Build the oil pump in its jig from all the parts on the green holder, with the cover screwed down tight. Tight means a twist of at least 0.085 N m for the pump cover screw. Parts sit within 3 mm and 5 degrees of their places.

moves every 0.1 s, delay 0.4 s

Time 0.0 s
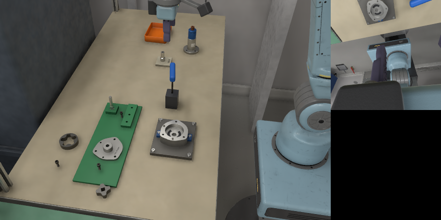C543 R501599421500600500516500599072e582540409

hold
R495500499500499500500
R488499496500498500500
R477504493500495500500
R467512490500493500500
R459520488500492500500
R455525487500491500500
R455527487500491500500
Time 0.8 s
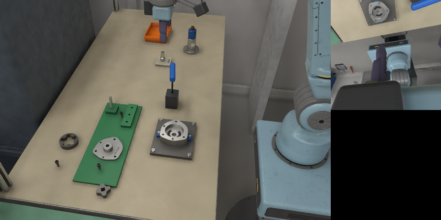C543 R497598420500600500514500599072e580541409

R455529487500491500497
R456531488500491501507
R458532488500491501500
R459534488500491501500
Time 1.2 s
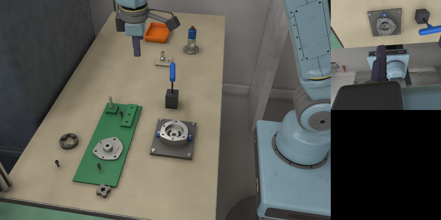C543 R479607415500600500501500600072e563546411

R459536488500492501500
R460537488500492500500
R462538489500492500500
R464540490500493501500
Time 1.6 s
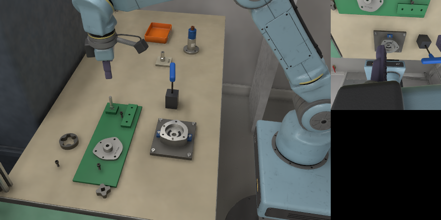C543 R461621409500600500488500599069e544557411

R466542490500494501500
R469544491500494501500
R472547492500494500500
R478545494500495500500
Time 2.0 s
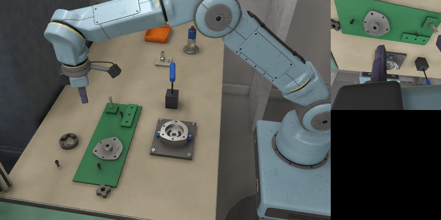C543 R444637404501600500476500597069e527573409

R484543496499497501500
R491534499
R496523500
R498513499500500500500
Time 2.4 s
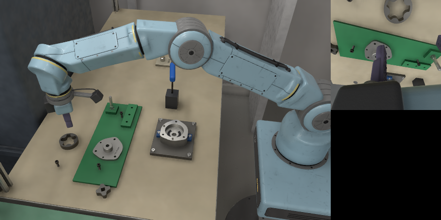C543 R432657399501600500467500594069e514592406

hold
hold
hold
R501501501
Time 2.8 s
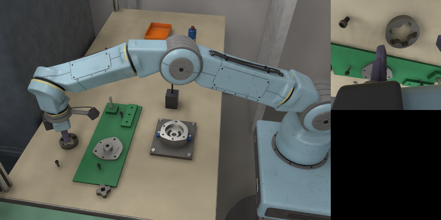C543 R428670399500600499465501594069e509603406

R502508500
R502515499
R501517500501500500500
R500514501
R500507500
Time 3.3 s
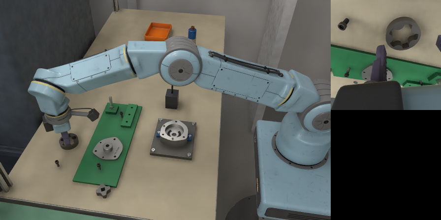C543 R428671399500600500465500594069e508603406

R500502500
R500500500
R500500500500500501490
R500500500
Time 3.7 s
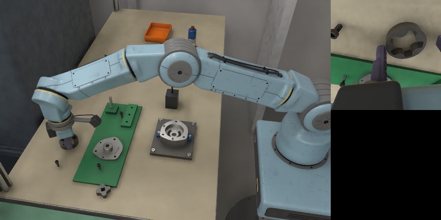C543 R429677399500600500465500594069e508605406

R500499501
hold
hold
R500500500500500500460
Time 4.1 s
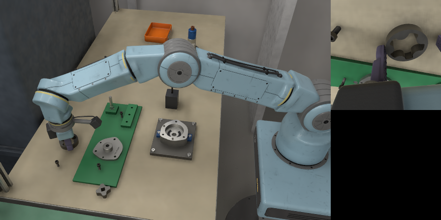C543 R429678399500600500465499594069e508605406

R500500500500500500460
R500500500500500500490
R500500500500500500490
R500500500500500500490
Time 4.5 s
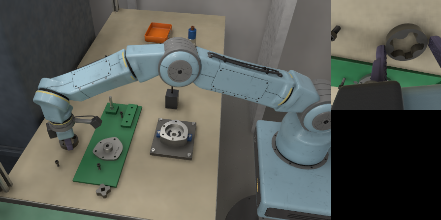C543 R429677399499600500465499594059e508605406

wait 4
R503492500500499500500
R508484500
R520479501500498500500
R532481502500497499500
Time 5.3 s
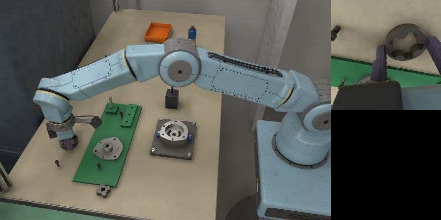C543 R429677399499600500465499594055e508605406

R542482503500497500500
R547485503500496500500
R550488503500496499500
R552490502500495499500
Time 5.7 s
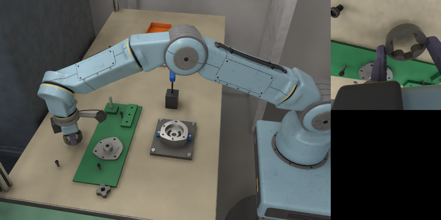C543 R435671399499600500463500593055e511597407

R555491503501495500500
R555492503501495500500
R556494503500495499500
R555495503500495499500
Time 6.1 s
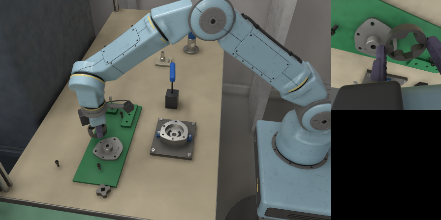C543 R455665401500600500458500591055e524576411

R555497503500495500500
R555498503500495500500
R552500503500496499500
R546503503500496499500
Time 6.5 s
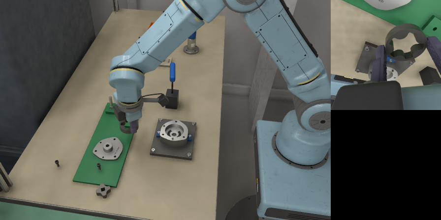C543 R479662402499600500451500587055e540560413

R534506502500497500500
R521507501500498500500
R510506500
hold
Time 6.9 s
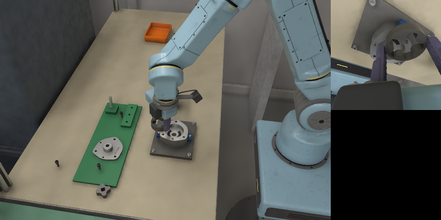C543 R502662404499600500445500583055e555550413

hold
R500500500
R500501499
R501503497
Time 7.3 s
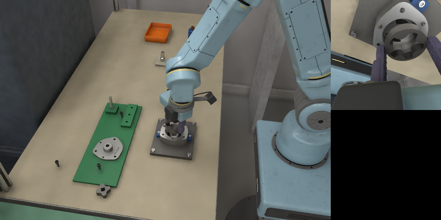C543 R510664404499600500443500582055e560548413

R500505497
R500506498
R500508500500501500500
R500508500
R500505500
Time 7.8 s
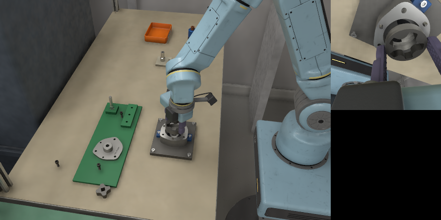C543 R510665404500600500443500582055e559548413

R501503501
hold
hold
R502497501
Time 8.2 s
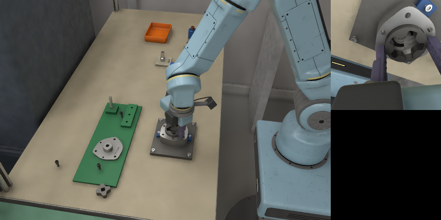C543 R510668403499600500443499582055e557549412

R502492501
R501489501
R500490500
hold
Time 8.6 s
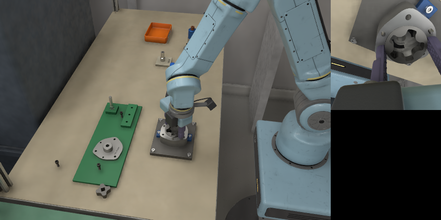C543 R510668403499600500443499582055e556549412

R500498500
hold
hold
R499501500497500506500
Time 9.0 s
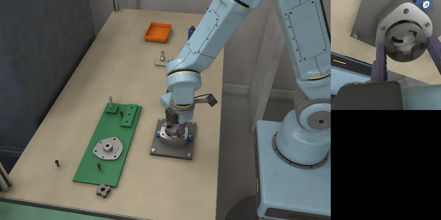C543 R511665403500600500443500582055e559548412

R499502500494500510500
R500503500495500508500
R499505500497500504500
R499507500
R500507501
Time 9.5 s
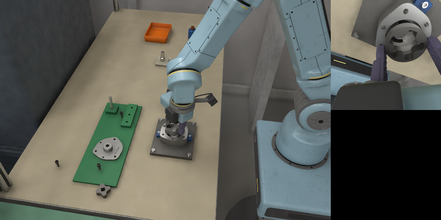C543 R510665403496600498443499582055e560548413

R501505500
hold
hold
hold
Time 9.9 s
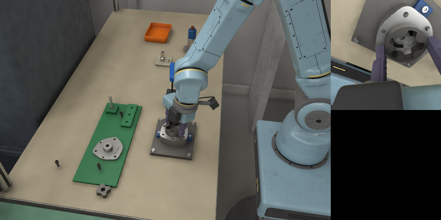C543 R510667403489599493443500582055e560548416

R500499499
R500499499500500500514
R501500499500500500506
hold
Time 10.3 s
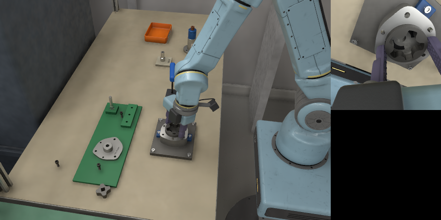C543 R510668403489599492443500582055e559548416

R500500500
hold
R500497500
R500494500
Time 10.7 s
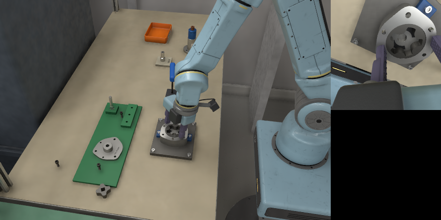C543 R510668403489599492443500582061e559548416

R498494502502500497500
R497496504504500494488
R496499504505500493500
R496502505505500493478
R497504503503500495500
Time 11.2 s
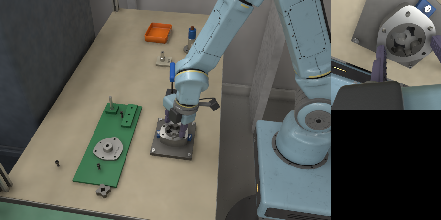C543 R510667403489599493443500582061e561548416

R499505501
R501506500
R500507500
hold
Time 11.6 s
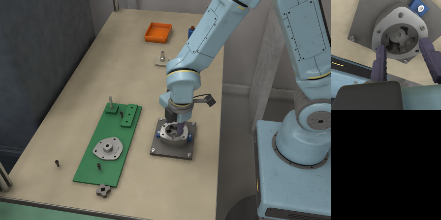C543 R509666405498600499443500582041e558549413

hold
R500500500
R500497500
R499490501500501500500
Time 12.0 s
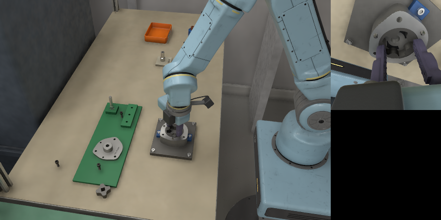C543 R509669405500600500443500582038e555550413

R496483503500503500497
R485479509500510500500
R474479515500518500494
R464482522500524500500
R460485525500527500497
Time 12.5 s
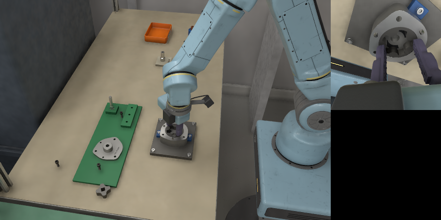C543 R508667405500600500444500583038e556549413

R457489527500529500500e479513510
R456491527500530500497
R455493528500531500500
R455495526500530500496
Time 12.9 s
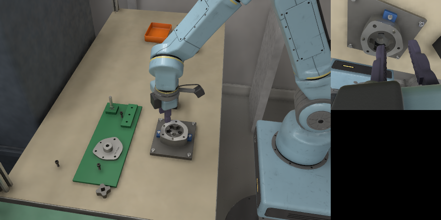C543 R498658411500600500466500594031e557549414

R455497527500530501500
R456499527500529501500
R461502524500526500500
R467505520500522500500
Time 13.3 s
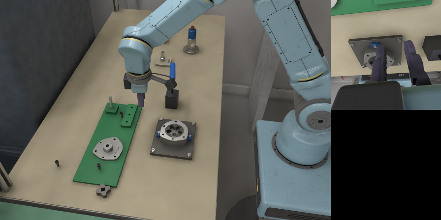C543 R479654423500600500510500600026e547556418

R478507514500515501500
R488508508500508501500
R495505503
R498502501500501500500
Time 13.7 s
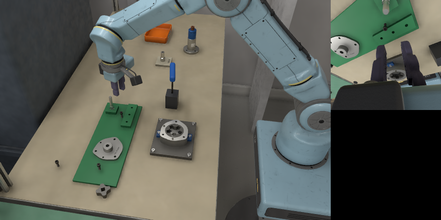C543 R460653434500600500551500586022e533567420

hold
hold
R501507500
R501514499
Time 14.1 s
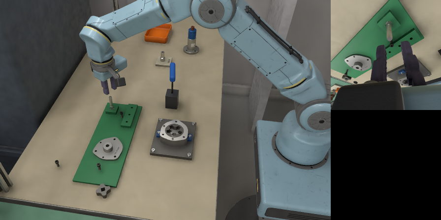C543 R454656438500600500563500578022e528573421

R500517500
R501515500
R501513501
R500511500
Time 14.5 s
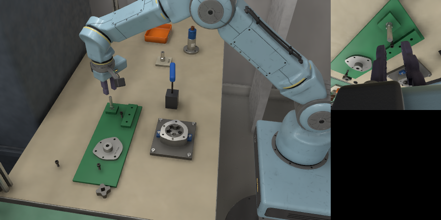C543 R454657438500600500563500577022e528574421

R500507500
hold
hold
R500500500500500500491
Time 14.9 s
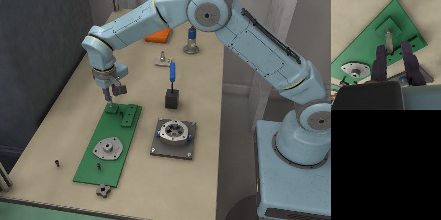C543 R454664438500600500563500577022e526576422

hold
hold
R500500501
R500500501500500500487
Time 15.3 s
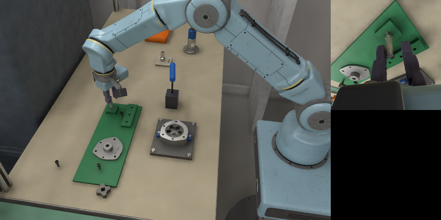C543 R454666438500600500563500577022e525577422

hold
hold
hold
hold
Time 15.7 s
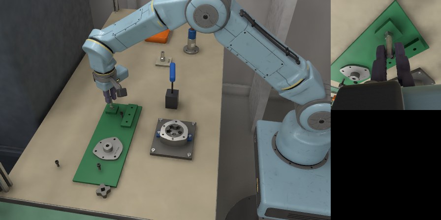C543 R454666438500600500563500577013e525577422

hold
R501490499
R504481497500501500500
R517476489500503500500
R530478481500504500500
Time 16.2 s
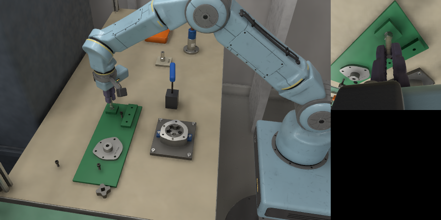C543 R454666438500600500563500577009e525577422

R541481475500505500500
R546486471500507500500
R548491469500507499500
R549494470500507499500
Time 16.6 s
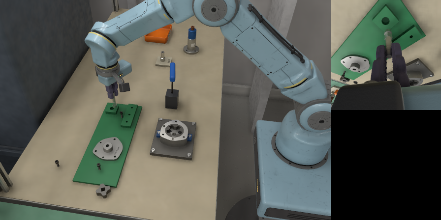C543 R459658435500600500566500576009e529571420

R549497470500507499500
R548500470500507500500
R544503472500506500500
R538506476500505499500
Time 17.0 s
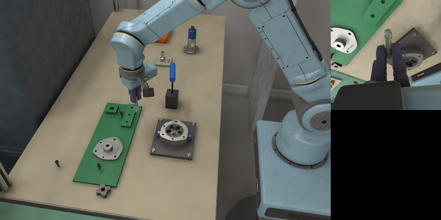C543 R479653423499600500572500569009e544557412

R526508484500504499500
R515509491
R506506496
hold
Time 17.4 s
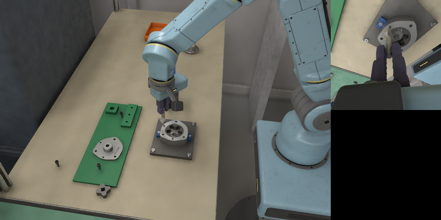C543 R499653411499600500579501561009e559548406

R500500500
hold
R500501500
R500503500
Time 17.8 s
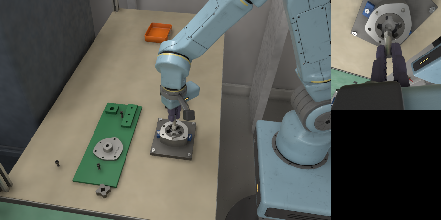C543 R505656407500600500581500559009e563546404

R500505500499500499500
R500508500
R500510500
R501510500
R500510501
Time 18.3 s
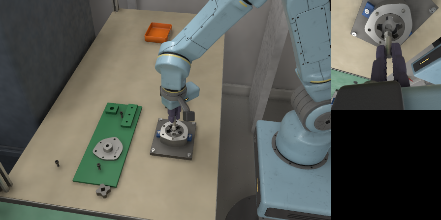C543 R505657407500600500580500559009e562546404

R500510500
R500509500
R500506500
hold
